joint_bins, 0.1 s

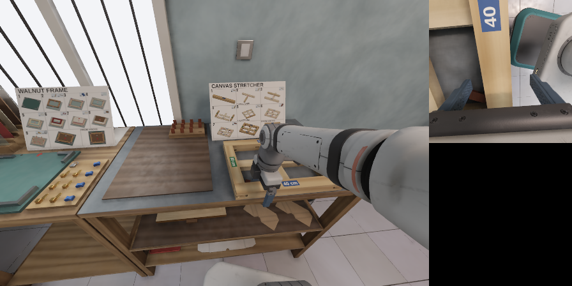R joints -12 -13 130 0 64 86, 342 62 25, -1 0 -100, -96 -29 1, 98. Torso joints 255. Base. Camera 9 166 461, 79 15 -60, 18 -98 0

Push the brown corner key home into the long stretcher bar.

127 128 130 128 125 129 227 128 128 128 128
